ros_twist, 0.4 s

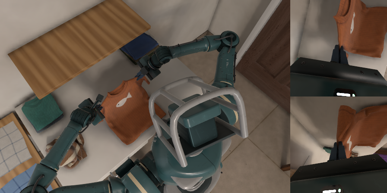R 437 -125 958, 33 46 -82, -93 0 -37, 3. L 435 123 959, 32 -46 -82, -93 -1 -36, 2. Base. Camera 4 227 1891, 32 -30 -90, -67 -74 1

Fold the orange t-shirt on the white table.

right_twist: {linear: {x: 0.088, y: -0.001, z: -0.087}, angular: {x: 0.00, y: 0.01, z: 0.00}}
right_gripper: {position: 0.000}
left_twist: {linear: {x: 0.087, y: 0.000, z: -0.090}, angular: {x: 0.00, y: 0.00, z: 0.00}}
left_gripper: {position: 0.000}
cmd_vel: {linear: {x: 0.000, y: 0.000}, angular: {z: 0.000}}
